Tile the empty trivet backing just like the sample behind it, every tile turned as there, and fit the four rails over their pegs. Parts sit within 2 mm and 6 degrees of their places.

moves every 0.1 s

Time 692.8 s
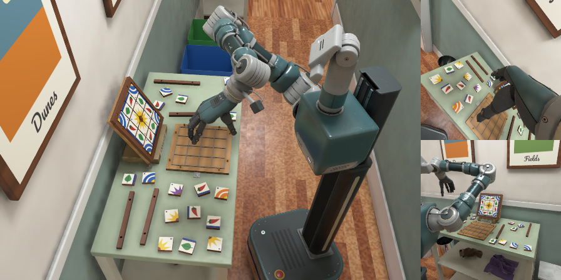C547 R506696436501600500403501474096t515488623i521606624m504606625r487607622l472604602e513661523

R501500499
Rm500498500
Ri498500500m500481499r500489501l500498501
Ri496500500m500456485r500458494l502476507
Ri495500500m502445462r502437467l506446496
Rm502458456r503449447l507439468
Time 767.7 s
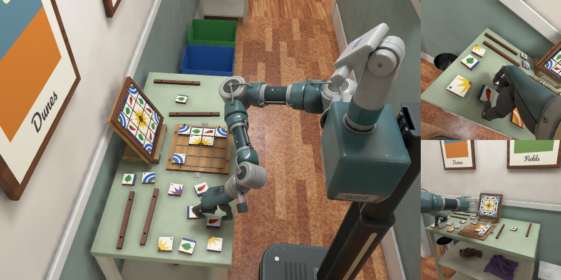C547 R506766408499599486400500509032t516514608i516579608m507544574r490540566l478539559e525710495

hold
hold
hold
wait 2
R501508499500499500500
R501515498
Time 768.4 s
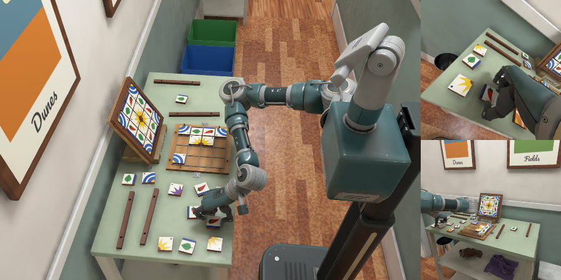C547 R507769408499599486400500508032t516514608i516579608m507544574r490540566l478539559e525711495

R501517498500499500500
R501513498t500503498i500497499
R501508499t501509498i501491499
R501504499t501508500i501496500
Rt500503499i500497499m500500499r500500499l501501499
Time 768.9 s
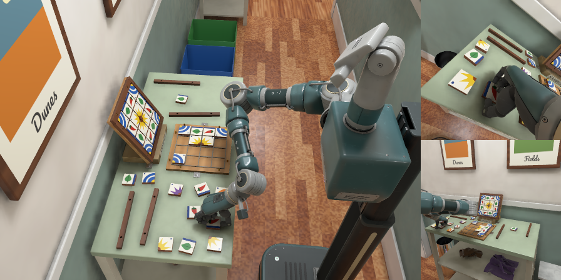C547 R507774408499599486400500508025t516519607i516575608m507544574r490540566l478539559e527714495

R501501499t500506499i501494498m500500497r500500497l501501498
Rt501509497i502490496l501501497
Rm500500497r500500497
Rt501510497i502490497m500500497r500500497l500500498
Rm500500497r500500497l500500498
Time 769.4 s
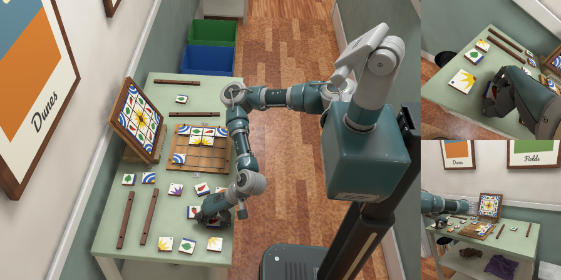C547 R507774408499599486400500508024t517520606i517574607m507544569r490540562l479540556e527714495

R501499499m500500497r500500497l500500498
R501495499m500500497r500500497l500501498
R501489500
R499482503i501490497m500500497r500501498l500501498e497487505
R497477509e499483512
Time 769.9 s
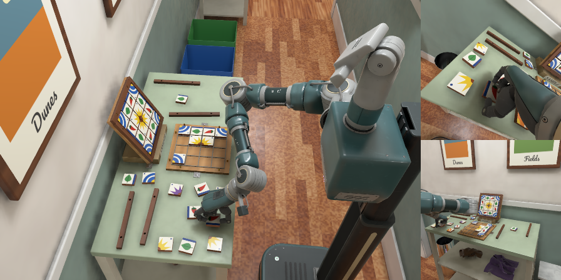C547 R506769409499599486400500508024t517520606i517574607m507544565r490540558l478541553e526712496

R493476523e506480525
R490480536m500501498r500501499l500501498e515479538
R487486544e522479544
R486490546
R486494546r499501499
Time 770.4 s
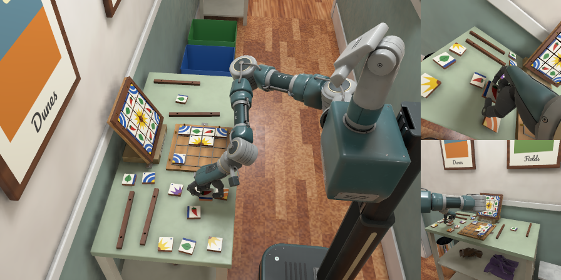C547 R500761429499599486400500508024t517520606i517574607m507545563r490541557l478542551e534702514

R486496545
R486498546501500500500e533487534
R485500546e532485530
R485501546e533486528
R486503546e533491524
